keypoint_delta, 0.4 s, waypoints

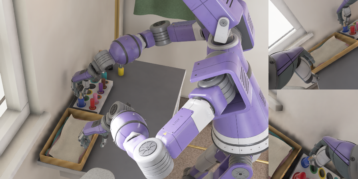R -186 1191 1422, 0 100 0, -97 0 25, 7, tips 14 36 124, 24 58 125, 7 57 126, -11 43 55. L -100 1162 1100, 0 100 1, 97 1 -25, 42, tips 15 -18 124, 21 -75 125, 4 -75 125, -12 -76 122. Base. Camera 1281, 3 63 78, 100 -4 0

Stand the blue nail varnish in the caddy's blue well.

R501511496491500507505499503t501511497i499494498m500494498r500500500 L500500500504500499496500501t500500501i500500501m500500500r500500500 B500500500
